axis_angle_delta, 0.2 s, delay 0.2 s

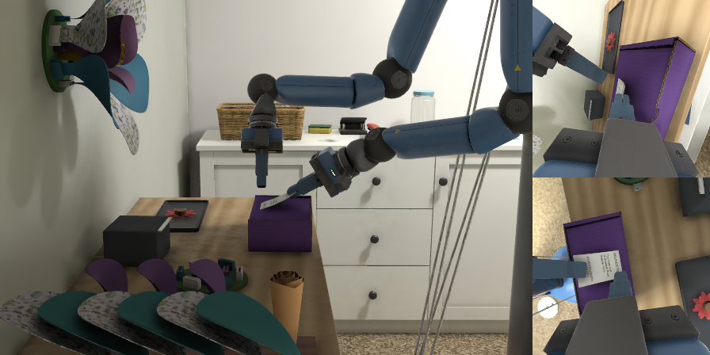R 531 -54 902, 3 41 -91, 100 -8 0, 0. L 458 -16 888, 81 -27 -52, -53 4 -85, 0. Base. Camera 560 1502 1253, -2 -98 -21, -100 3 0

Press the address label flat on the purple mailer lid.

right position: -1.3 2.9 -2.8; rotation: -1.00 0.06 0.00 9.0; gripper: 0.0
left position: -0.5 0.0 -1.6; rotation: 0.17 0.47 -0.87 0.1; gripper: 0.0
base: 0.0 0.0 0.0
